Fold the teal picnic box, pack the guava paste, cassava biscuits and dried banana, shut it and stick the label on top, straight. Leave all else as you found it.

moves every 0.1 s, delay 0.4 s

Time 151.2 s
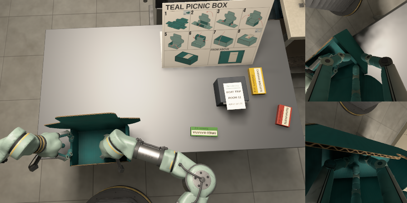C575 R455753266471596501405471513015t500485646i514508647m486508647e537695238 L418735266527596504404527502030t500523647i520488645m480488646e342681228

Li502502505
Lm501501502
hold
Li503502505
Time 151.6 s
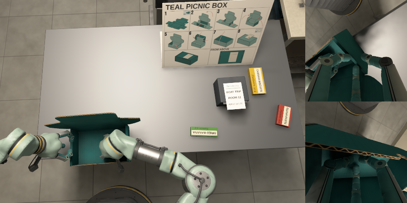C575 R455753266471596501405471513015t500485646i514508647m486508647e537695238 L418736266527596505404527502031t500523647i519487644m479488646e342681228

Li503502505m501501501
L500523501
L500524501i504502505m501501501
L500525501i504502506
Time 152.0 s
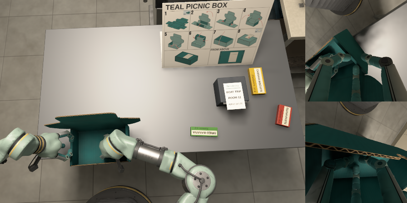C575 R455753266471596501405471513015t500485646i514508647m486508647e537695238 L418735266528596504404528502030t500523647i519488645m480488647e342681228

L500526501i505502506
Rt500483506 Lm501501501
Li506502506
hold
Li507502506m502501500
hold
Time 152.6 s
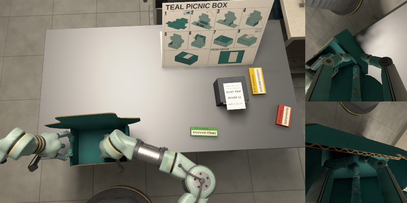C575 R455753266471596501405471513015t500485646i514508647m486508647e537695238 L418735266528596504404528502030t500523647i518488646m479489647e342682228

Li508502506
hold
L500525501i509501506
L500517501
Rt500483505 L500508501i510501506m503501500
L501498501
L501491501i511501505m502500499
L501490499i510501504m499499499
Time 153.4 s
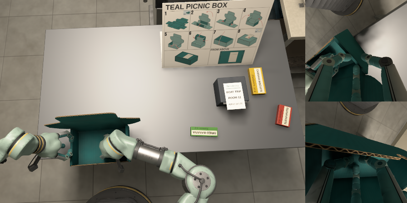C575 R455753266471596501405471513015t500486646i514508647m486508647e537695238 L418735266528596503404528502029t500523647i518488646m479489647e342681228

Rt500482507 L501492498i509499503
Li500499499
Li493499496
Rt500482507 Li492499495
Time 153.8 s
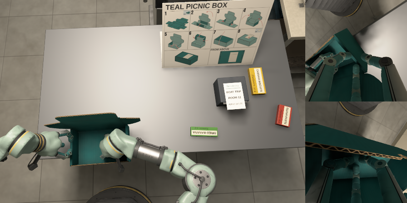C575 R456753266471596500405471513014t500486644i514508647m486508647e537695238 L418734267526597503403526502032t500523647i526490651m482489646e343679228

hold
Rt500482507 L501500499500499500500t500502500i499499498m498499500
L502501499499497500500
L503502499499496500500t500500501i499500500m500500501
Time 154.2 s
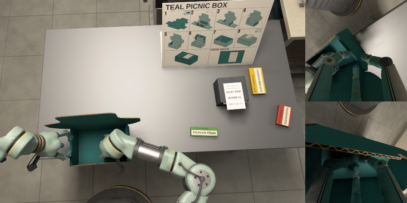C575 R456753266471596500405471513015t500486645i514508647m486508647e537695238 L418732267525597504403525502031t500523646i522489648m481488646e343678228

Rt500482507 L503504500t500499500m501501500
L502506500m501501500
L501510500
Rt500482507 L500512499
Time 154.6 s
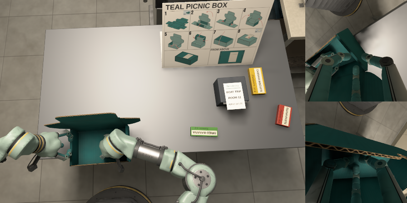C575 R455753266471596500405471513015t500486645i514508647m486508647e537695238 L418733267525597504403525499032t500524647i521488646m479488646e343679229

L500514499
L499516500
L499520501i502501501
L499521502i503501503
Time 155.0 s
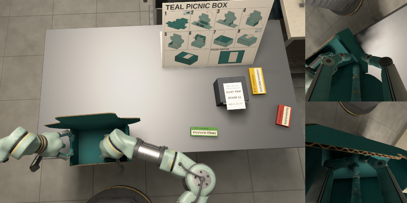C575 R456753266471596500405471513015t500486645i514508647m486508647e537695238 L419735266525597504403525498030t500523647i519489646m480488647e344680229

Rt500483507 L499520502500499501500i504502504
hold
Li504503506
Li505503506
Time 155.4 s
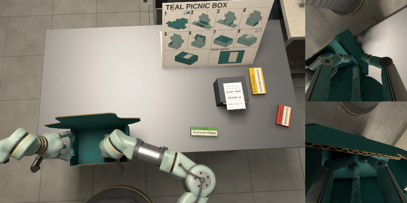C575 R455753266471596501405471513015t500486646i514508647m486508647e537695238 L419736266527596504404527498030t500523647i518487643m480488646e343682229

Rt500482506 Lm500500501
Li506503507
Li507503507
L499519502i507503507
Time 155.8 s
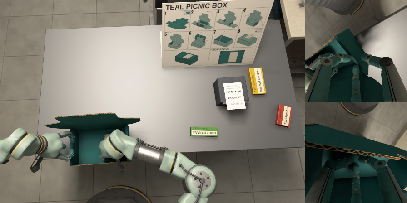C575 R456753266471596501405471513014t500486646i514508647m486508647e537695238 L419736266528596504404528498029t500523647i518487643m480488646e343682228

Re500507499 L498511502501501503500i509503508e502499501
Rt500482505e499503500 L498502502501502503500
L498493502502503503500i510503507
L498488501502503502500i510504505
Rt500481506 L499488499i509503503
hold
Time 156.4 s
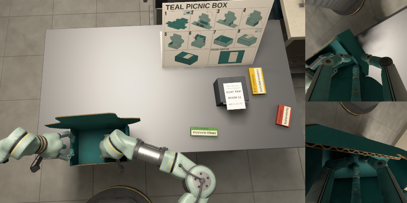C575 R456753266471596501405471513014t500486646i514508647m486508647e537695238 L419735266527596503404527498029t500523647i517488646m480488647e343681229

L500493499i497499497
Li494498496
Rt500482507 Li494498496
hold
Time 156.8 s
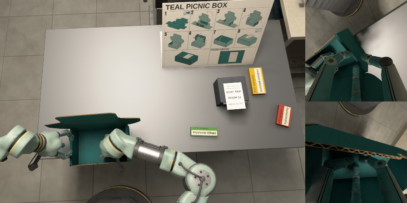C575 R456753266471596500405471513014t500486645i514508647m486508647e537694238 L418733267526597503403526501034t500523647i527491652m480488647e343678228

R501497499 L499500499500500497500t500502500i501498499m498499500
R500476500499499500500 L497501498500499492500
R500454501499498500500 L494502497500499487500t500504500i503497499m496498499
R500436500t500490503 L493503496500498484500m497499500
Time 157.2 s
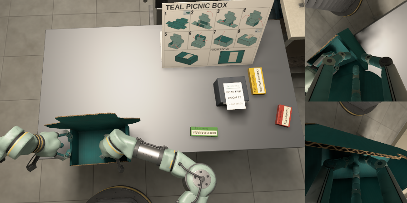C575 R455753266471596500405471513015t500485645i514508647m486508647e537694238 L418732267526597504403526502030t500523646i521489648m480488647e343677228

R505433499500498503500t500506497i503502500m497502500 L492502495500498483500t500505500i504497500m496498500
R514445498501497509500t500511495 L492502494500498483500
R525464500501496515500t500506496i506504500m493504500 L493502495500498482500t500504500i504498500m496498500
R533484502501495520500t500501498i505503500 L494503496500498482500t500503500
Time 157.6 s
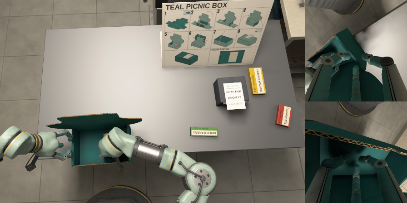C575 R455746267471596499405471512026t500469652i514508647m486508647e537688239 L417732267534594504406534501036t500526646i522487647m478487646e337682225

R538498504501494523500t500496499i506504500m494504500 L494504497500498482500t500504500i504498500m496498500
R540505504502494524500t500494499i506503500m494503500 L494504496500498483500m497498500
R540507504502494524500t500494500i506503500m494503500 L493504496500498483500t500504500i504498500m496498500
R540508503502494524500t500493500i507504500m493504500 L493505495500498482500m497498500
